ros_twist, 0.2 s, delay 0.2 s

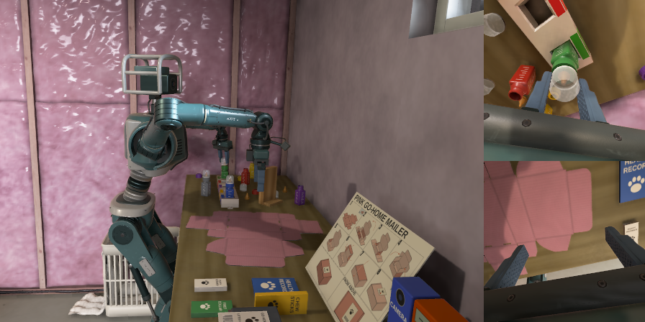R 434 -415 1081, 0 0 -100, 0 -100 0, 110. L 339 499 962, 12 12 -99, -73 68 0, 36. Base. Camera 283 -1680 1424, 7 98 -21, 100 -6 4

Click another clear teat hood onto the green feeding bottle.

right_twist: {linear: {x: 0.000, y: 0.000, z: 0.000}, angular: {x: 0.00, y: 0.00, z: 0.00}}
right_gripper: {position: 0.110}
left_twist: {linear: {x: 0.002, y: -0.005, z: -0.008}, angular: {x: 0.00, y: 0.00, z: -0.01}}
left_gripper: {position: 0.030}
cmd_vel: {linear: {x: 0.000, y: 0.000}, angular: {z: 0.00}}
